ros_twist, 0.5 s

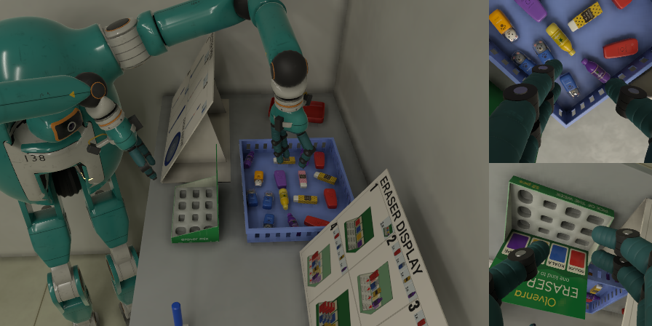R 281 190 152, 15 38 -91, -99 4 -15, 36, tips 0 -27 145, 12 26 146, -12 26 146. L 408 492 184, -2 10 -99, 92 40 2, 38, tips 0 39 146, 12 -15 157, -12 -16 157. Base. Camera 1104 35 862, -68 34 -65, 43 90 2

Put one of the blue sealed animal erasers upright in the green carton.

right_twist: {linear: {x: 0.000, y: 0.000, z: 0.000}, angular: {x: 0.00, y: 0.00, z: 0.00}}
right_gripper: {position: 0.036}
right_thumb: {thumb_x: 0.000, thumb_y: 0.000, thumb_z: 0.000}
right_index: {index_x: 0.000, index_y: 0.000, index_z: 0.000}
right_middle: {middle_x: 0.000, middle_y: 0.000, middle_z: 0.000}
left_twist: {linear: {x: 0.033, y: -0.109, z: -0.182}, angular: {x: -0.36, y: 0.18, z: 0.98}}
left_gripper: {position: 0.037}
left_thumb: {thumb_x: 0.000, thumb_y: 0.000, thumb_z: 0.000}
left_index: {index_x: 0.000, index_y: 0.000, index_z: 0.000}
left_middle: {middle_x: 0.000, middle_y: 0.000, middle_z: 0.000}
cmd_vel: {linear: {x: 0.000, y: 0.000}, angular: {z: 0.000}}
